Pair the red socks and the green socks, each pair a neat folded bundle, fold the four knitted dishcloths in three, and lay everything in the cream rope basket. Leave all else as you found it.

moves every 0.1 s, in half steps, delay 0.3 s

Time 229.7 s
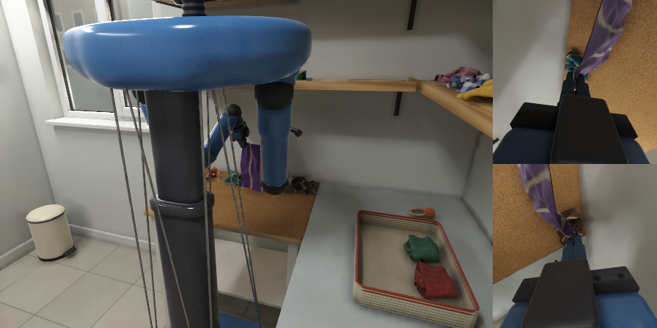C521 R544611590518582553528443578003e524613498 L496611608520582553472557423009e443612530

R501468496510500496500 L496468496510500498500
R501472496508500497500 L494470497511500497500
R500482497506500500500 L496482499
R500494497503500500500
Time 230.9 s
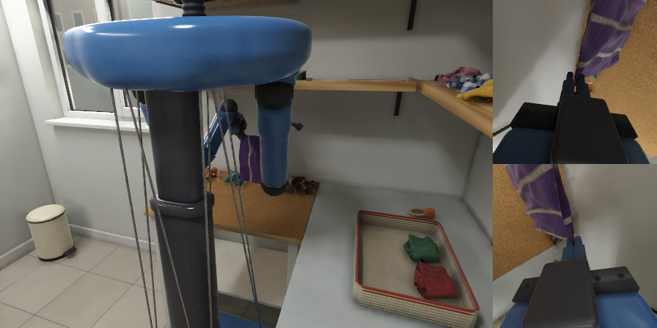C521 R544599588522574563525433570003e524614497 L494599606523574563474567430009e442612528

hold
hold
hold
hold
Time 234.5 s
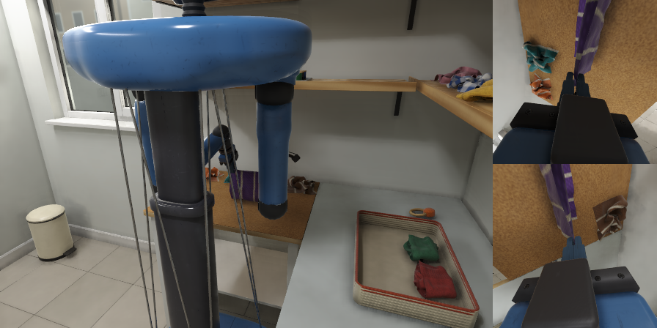C521 R536633558514590542530456585003e520619464 L482633577515590542469544416009e421619506

hold
hold
hold
hold
R502508504497502500500 L502508504496500502500
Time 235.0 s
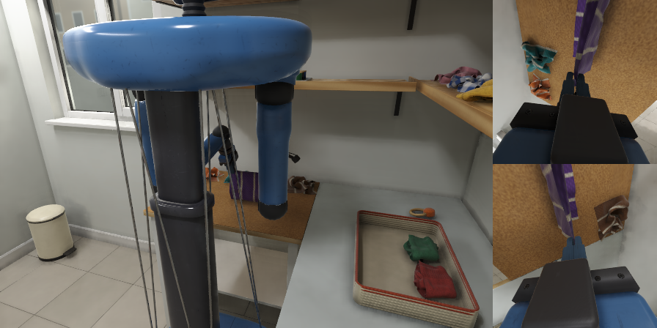C521 R536634558514590542530456585003e520619464 L482634577515590541469544416009e421619506

R504516510496502502500 L503516508494500503500
R506518511494500503500 L502520513494500503500
R506518514493500502500 L503520514496500502500
R506520514493500502500 L506518517496500502500
R506520517494500500500 L506518517494500503500
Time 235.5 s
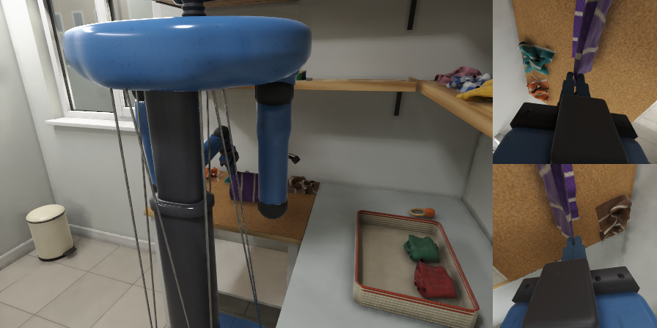C521 R536636559513591540531458585003e520619465 L482636579514591539469541414009e422619507

R508520518494500500500 L506520520493500502500
R509520522494500503500 L508520521493500502500
R509520525493500504500 L509520525494500503500
R511520527493500502500 L509520528493500504500
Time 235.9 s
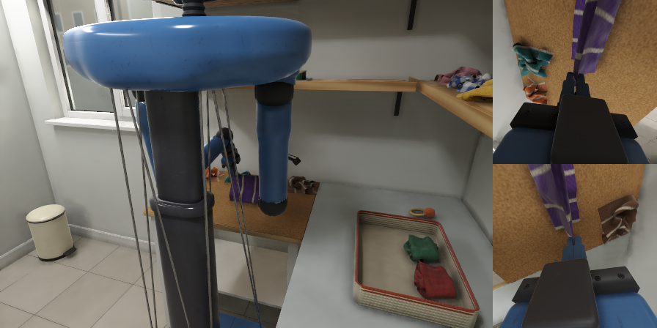C521 R537641563512593535532463587003e521619469 L484641582513593535468537413009e424618509

R511520527493500502500 L509520528492500503500
R511518527493500502500 L509518525493500502500
R509518525493500502500 L508518524494500503500
R508518524493500502500 L508518524494500503500
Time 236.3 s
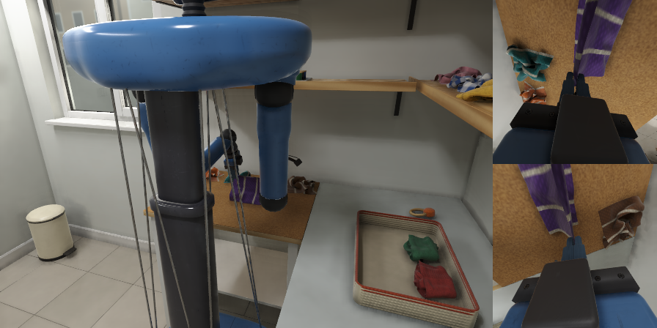C521 R540645569510595530532468589003e522618476 L486645588511595529467531411009e429618514

R509518522493500502500 L509518522493500502500
R509516522494500503500 L508518521493500502500
R508516521494500503500 L508516524493500502500
R506514520493500502500 L508514521494500503500
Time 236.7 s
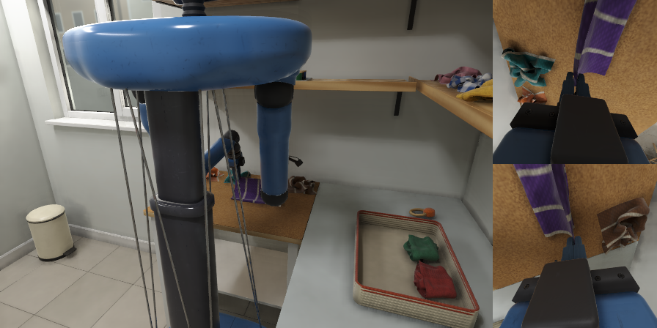C521 R541650574509597525533474591003e523617484 L488650594509597525467526409009e433616520

R503508511 L503508511
R503502503 L500502503499500501500
L499498499
hold
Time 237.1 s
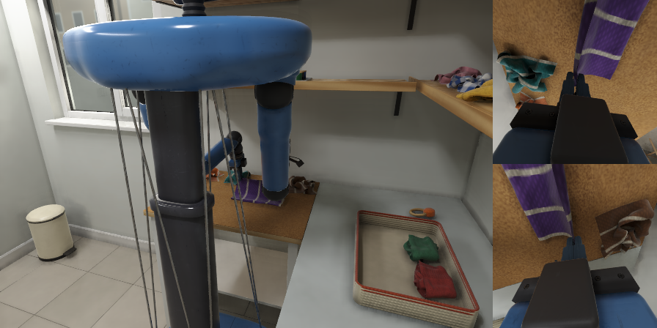C521 R543653579507598520533479592003e525616491 L490653598507598520466521408009e436614526

hold
hold
R500506500 L500506500
R500514500 L500514500
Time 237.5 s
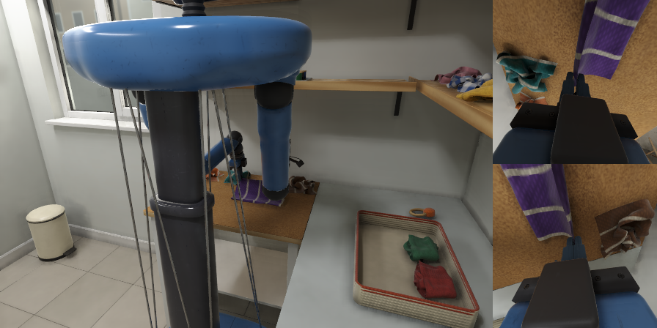C521 R543653579507598520533479592003e525616491 L489653598507598519466521408009e437614526

R499516499 L499516499
R499514499 L499514499
R498514496 L498514496501500499500
R497516492503500500500 L498514493
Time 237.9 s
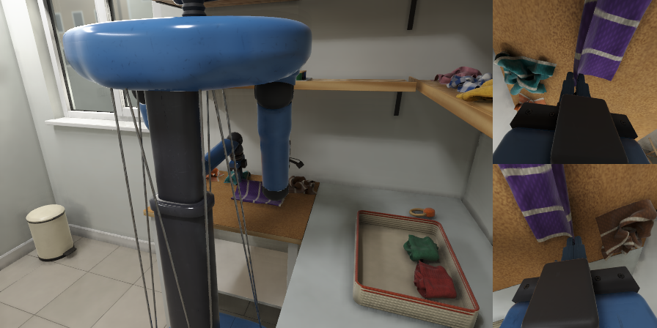C521 R543655579507598520533479592003e525616491 L490655598507598519466520408009e437614526

R497514486 L495514487504500498500
R495512482503500500500 L492514482
R494514480503500497500 L491514480503500500500
R492514479503500497500 L492514482503500500500
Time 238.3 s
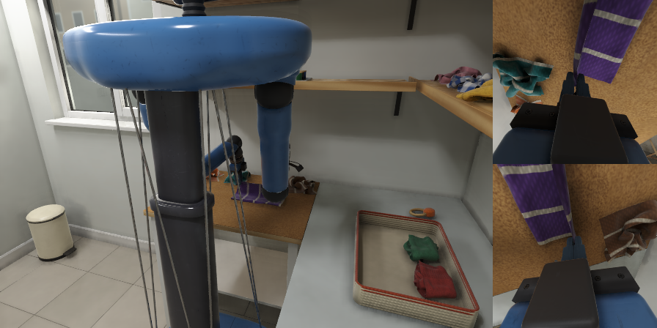C521 R543659578507598521533478592003e524616489 L489658597508598520467522408009e435615524

R492514479503500500500 L492514479504500498500
R494514480503500500500 L492514479
R492516479504500498500 L492516479501500499500
R492514479 L491514478503500500500
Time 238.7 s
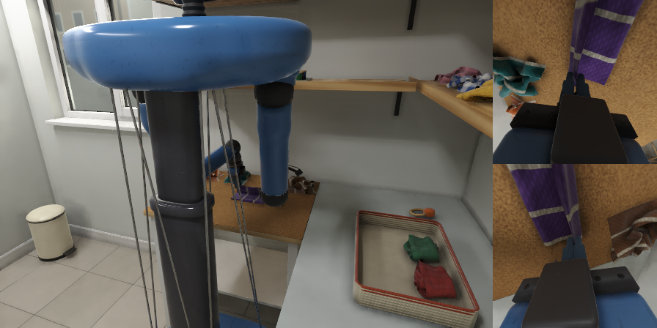C521 R541661574508597523533476591003e523617483 L488661593508597522467524409009e432616520

R494514478501500499500 L491514478504500498500
R494514478501500499500 L492514479
R492514479 L492514482
R492514482 L492514482
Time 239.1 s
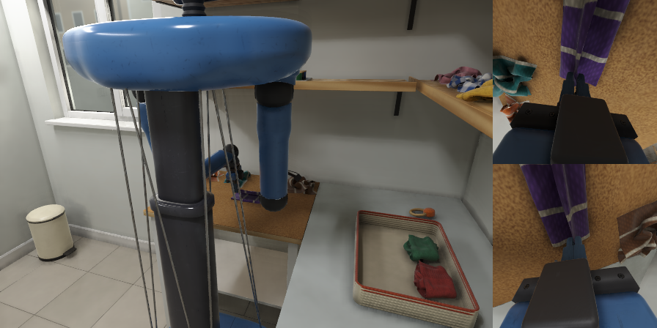C521 R540665569508596525533474591003e522618477 L486665589509597525467526409009e428618515

R494514483 L494512483
R495512485 L494512486
R498508490 L497508492
R500502497 L498502496
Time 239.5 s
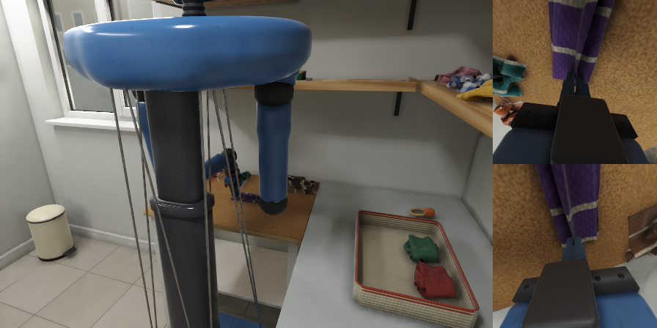C521 R538668565509596526533473591003e521619471 L484668584510596525467527410009e425618510

hold
hold
R500500500500500500512 L499500501500500500506
hold
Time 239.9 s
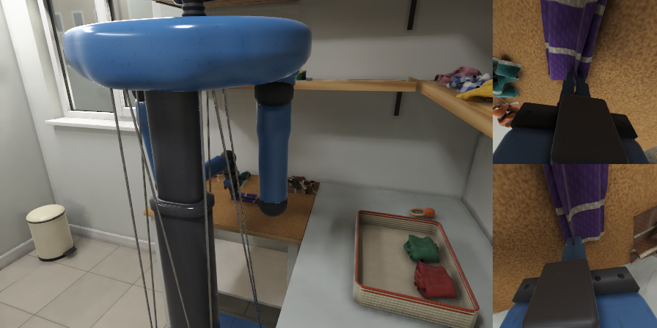C521 R537670563509596526533473591003e520619469 L484670582510596526467527410009e424619509

hold
hold
hold
hold
R500498500500500500515 L501498499500500500515
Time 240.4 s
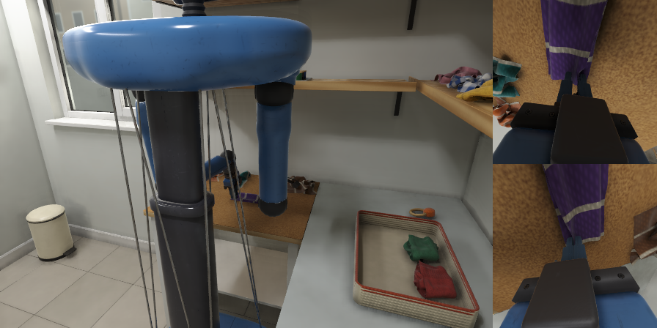C521 R537670563509596526533473591010e520619469 L484670582510596526467527410015e424619509

hold
L500500500
hold
R500500500500500500505 L500500500499500501505
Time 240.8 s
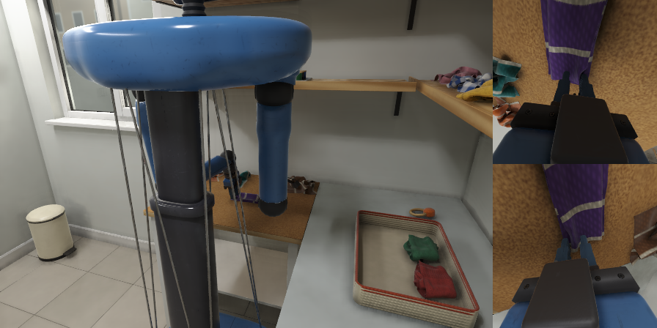C521 R537670563509596526533473591029e520619469 L484670582510596525467527410029e424619509

R497500497489500503500 L500500497489500506500
R497500494478500509505 L498498493479500508505
R497498494473500511500 L500498492472500509500
R496500496473500511500 L501500493472500509500
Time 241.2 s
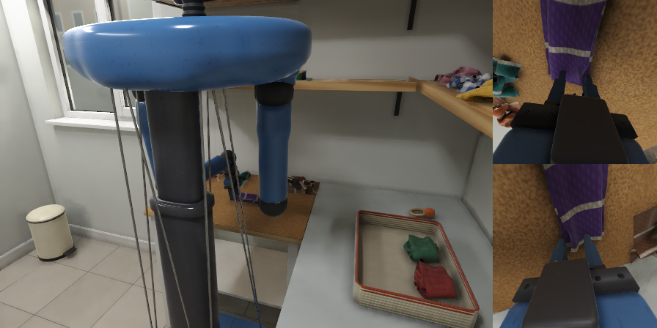C521 R537670563508597524533474591035e520619469 L484670582509597524467525409035e424618509

R497506497483500506500 L500506497483500506500
R499512499 L500512497
R498514496 L500514497
R499512499500500500495 L499512499501500499495
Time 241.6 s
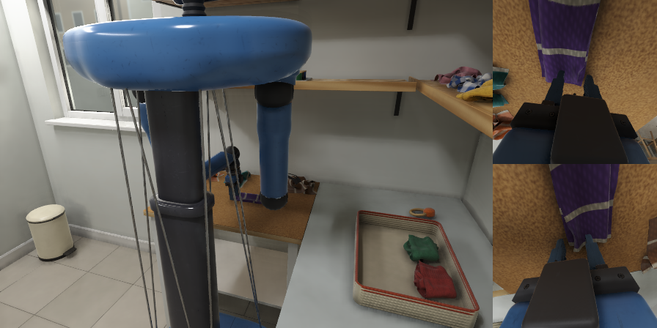C521 R537670562501600506534494594040e522618479 L484670581502600505466506406040e430617516

L499508501
R502504504501500499489 L500504503500500500490
R503504506 L502504504501500501500
R502504504501500499492 L502504504503500500491
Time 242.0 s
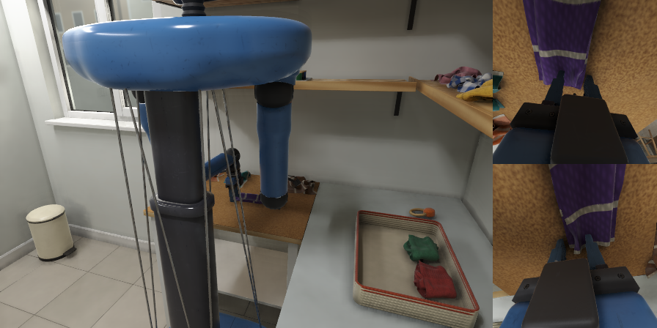C521 R536672561501600505534495594040e522618480 L484672581503600505466506406040e430617517

R502504504 L502504504
R500504503503500500493 L502504504501500499493
R502504504 L502504504
R502504504501500499494 L500504506503500500494
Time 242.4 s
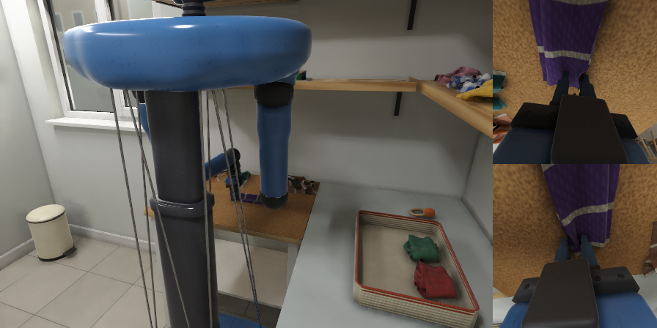C521 R537672562502600507534493594024e522618480 L484672581503600507466507406024e430617517

R503504506504500498500 L502504507504500498500
R502504504504500498494 L502504504504500498494
R502504504506500497494 L500504506507500498494
R504504504506500497500 L500504506507500498500
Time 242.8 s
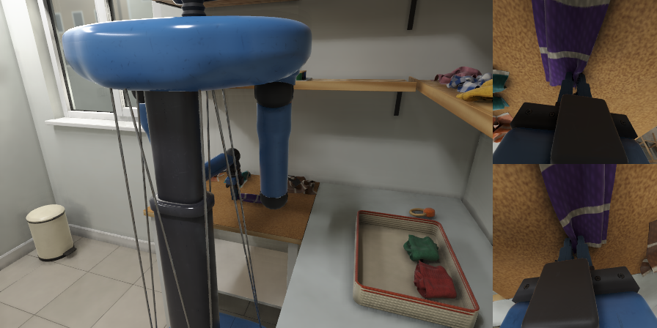C521 R537672563503600509534491594013e522618480 L484672582503600509466509407012e430617517

R503504503504500498500 L500504503504500498500
hold
hold
R501502501 L500502503
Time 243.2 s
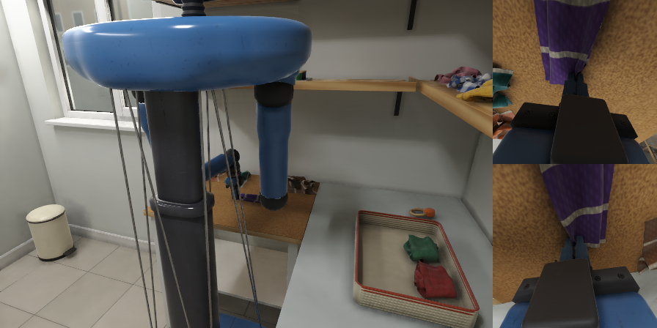C521 R537672564504599513533486593009e522618478 L485672583505599513466514407005e429617516

R501500501 L499500501
R501498501 L499498501
hold
hold
hold
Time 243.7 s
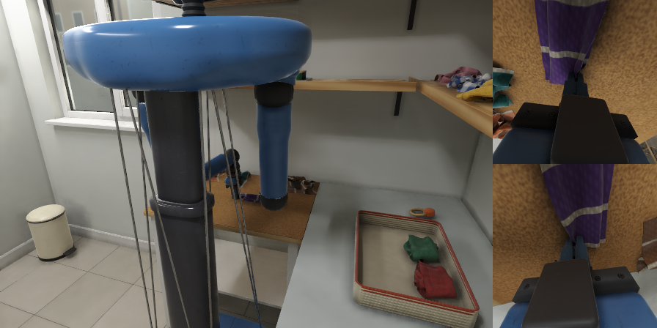C521 R537672564504599514533486593008e522618478 L485672583505599513466514407005e429617515

R501492501501500499500 L501492501503500500500
R501484501504500498500 L500486503504500498500
R500480503507500498500 L500482503504500498500
R500482503 L502482504504500498500
R500482503504500498500 L502482504506500497500
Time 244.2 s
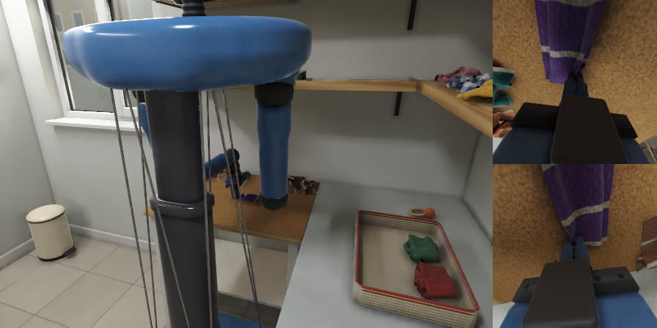C521 R537671565505599514533485593008e522618478 L485671584505599514466515407004e429617515

R502482504506500497500 L500482503506500497500
R500482503 L500482503504500498500
R500482503504500498500 L502480504504500498500
R502482504507500498500 L502482504506500500500
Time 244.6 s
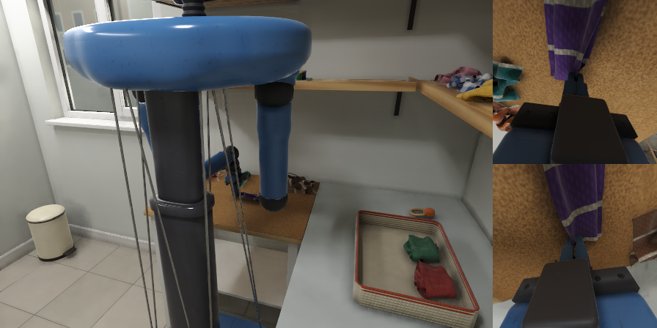C521 R538667565506598518533481592008e522618476 L485667584507598518466519408004e428618514

R503484503 L500484503506500500500
R501488501 L500490500
L500496500
hold
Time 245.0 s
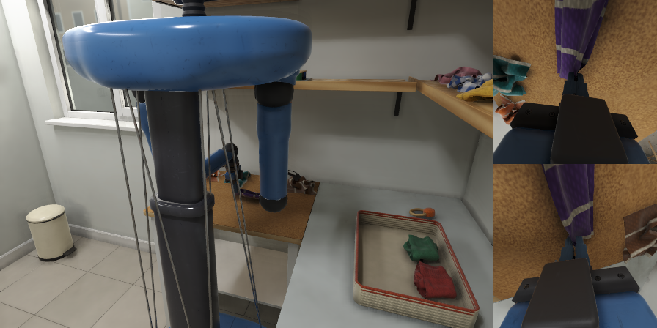C521 R538663566507597522533477592008e521618475 L485663585508597521466523409004e428618514

hold
hold
R500486500504502498500 L500484500503502497500
R500472500506504497500 L501470501506504497500
R499466499506506497500 L500466503507504498500
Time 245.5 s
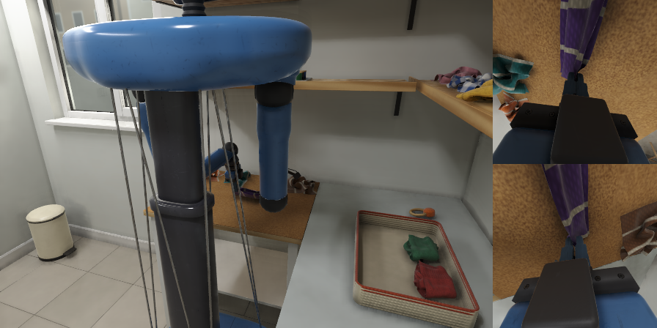C521 R538662566507597522533476592008e521618475 L485662585508597523466524409004e427618513

R497466500506506497500 L499468504506504497500
R497468500507504498500 L500470506506504497500
R497470500507504498500 L500470508507504498500
R497472500506504497500 L500472508507504498500
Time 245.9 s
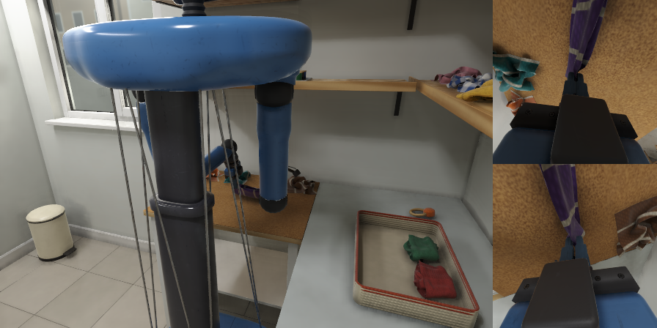C521 R538657566510596526535473590008e521619474 L485657586510596526465528411004e427618513

R497472500506506497500 L500472508506506497500
R497472503506510497500 L500472511506510497500
R494474506504512498500 L500472517506512497500
R492476509503514497500 L502474524503514497500
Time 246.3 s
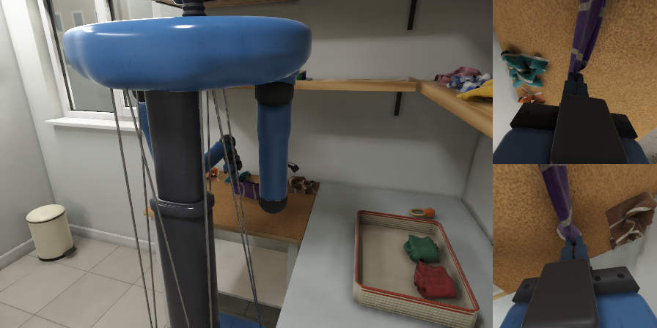C521 R537651566512595530537468587008e521619473 L485651587513595529463532413004e427618513

R492476512503514497500 L504476528503514497500
R492474514504514498500 L504476534504514498500
R489474517504516498500 L504476540504514498500
R486478517503516497500 L504476545504516498500
